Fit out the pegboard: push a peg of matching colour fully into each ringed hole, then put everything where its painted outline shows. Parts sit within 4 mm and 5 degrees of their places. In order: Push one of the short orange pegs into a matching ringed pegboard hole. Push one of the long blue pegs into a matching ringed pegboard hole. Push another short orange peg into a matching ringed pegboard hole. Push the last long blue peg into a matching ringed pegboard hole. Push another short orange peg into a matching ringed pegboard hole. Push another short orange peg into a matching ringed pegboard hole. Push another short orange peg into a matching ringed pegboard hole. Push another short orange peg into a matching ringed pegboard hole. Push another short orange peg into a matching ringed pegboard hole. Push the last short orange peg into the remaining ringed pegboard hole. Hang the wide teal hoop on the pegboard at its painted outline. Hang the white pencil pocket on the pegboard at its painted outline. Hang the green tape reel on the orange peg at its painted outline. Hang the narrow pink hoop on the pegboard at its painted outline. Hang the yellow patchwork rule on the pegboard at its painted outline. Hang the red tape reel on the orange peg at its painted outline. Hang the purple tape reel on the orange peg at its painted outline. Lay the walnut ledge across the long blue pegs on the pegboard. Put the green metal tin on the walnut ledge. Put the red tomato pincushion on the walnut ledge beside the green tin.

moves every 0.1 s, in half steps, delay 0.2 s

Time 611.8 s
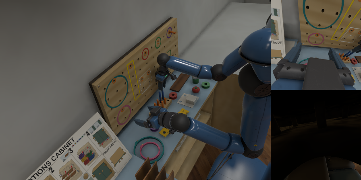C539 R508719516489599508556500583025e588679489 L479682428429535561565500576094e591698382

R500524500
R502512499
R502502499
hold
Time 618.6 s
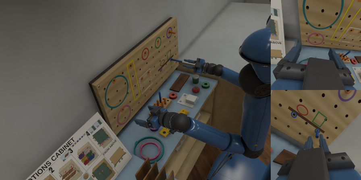C539 R550700553411495546536430561025e650698463 L479682428429534561565500576094e592698382

R462544475466484474500
R455544470464490468500
R456546467463494463500
R456544461462498459500
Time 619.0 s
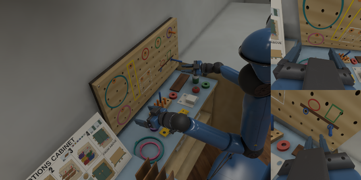C539 R542709547409522534516442580025e648698466 L479682428429535561565500576094e591698382

R455542454462504453500
R455540449465512451500
R458534446467518449500
R461528443467524449500
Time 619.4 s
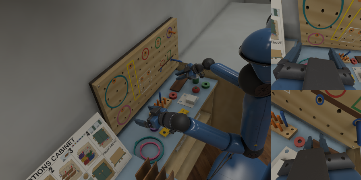C539 R534717539421555526503461592025e643699473 L479682428429535561565500576094e591698382

R463520442469528452500
R463514439471532454500
R465510438472534455500
R465504438472538458500
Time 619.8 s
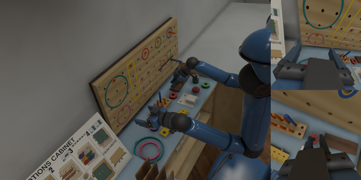C539 R524723524456588520514484598025e620695482 L479682428429535561565500576094e591698382

R462500438470542462500
R462496441472542468500
R464496446476538473500
R472500461483532480500
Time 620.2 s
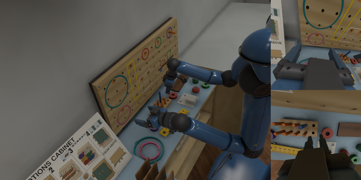C539 R515724510488599509541497591025e597685485 L479682428429535561565500576094e592698382

R480506477490522488500
R491506487493510495500
R498502494
hold
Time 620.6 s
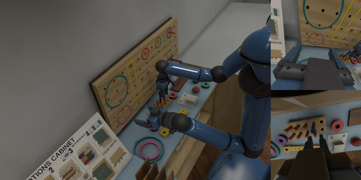C539 R510725504500600500556499583025e587678486 L479682428429535561565500576094e592698382

hold
hold
R498500501
hold
R501500502
